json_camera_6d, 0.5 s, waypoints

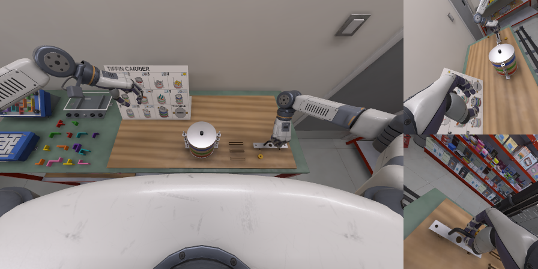R 379 34 687, 0 45 89, -1 89 -45, 5, tips 15 35 124, 24 55 125, 7 55 125, -10 40 60, -21 40 54. L -271 -128 530, 1 46 89, -88 42 -21, 28, tips 15 -25 124, 24 -68 125, 6 -69 125, -10 -40 66, -22 -40 59. Base. Head 0 63. Camera 719, 0 -45 -89
{"right": {"position": [0.379, 0.034, 0.687], "rotation": [1.000, 0.006, -0.008, -0.009, 0.891, -0.454], "gripper": 0.005, "thumb": [0.015, 0.035, 0.124], "index": [0.024, 0.055, 0.125], "middle": [0.007, 0.055, 0.125], "ring": [-0.010, 0.040, 0.060], "little": [-0.021, 0.040, 0.054]}, "left": {"position": [-0.271, -0.128, 0.530], "rotation": [0.466, 0.785, -0.409, -0.885, 0.418, -0.205], "gripper": 0.028, "thumb": [0.015, -0.025, 0.124], "index": [0.024, -0.068, 0.125], "middle": [0.006, -0.069, 0.125], "ring": [-0.010, -0.040, 0.066], "little": [-0.022, -0.040, 0.059]}, "base": [0.000, 0.000, 0.000], "head": [0.001, 1.101]}

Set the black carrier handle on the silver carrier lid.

{"right": {"position": [0.336, 0.009, 0.604], "rotation": [1.000, 0.010, -0.012, -0.014, 0.888, -0.460], "gripper": 0.000, "thumb": [0.016, 0.047, 0.120], "index": [0.022, 0.048, 0.123], "middle": [0.006, 0.049, 0.123], "ring": [-0.010, 0.041, 0.057], "little": [-0.021, 0.041, 0.051]}, "left": {"position": [-0.271, -0.128, 0.530], "rotation": [0.466, 0.785, -0.409, -0.885, 0.418, -0.205], "gripper": 0.028, "thumb": [0.015, -0.025, 0.124], "index": [0.023, -0.068, 0.125], "middle": [0.006, -0.069, 0.125], "ring": [-0.010, -0.040, 0.066], "little": [-0.021, -0.040, 0.059]}, "base": [0.000, 0.000, 0.000], "head": [0.002, 1.100]}
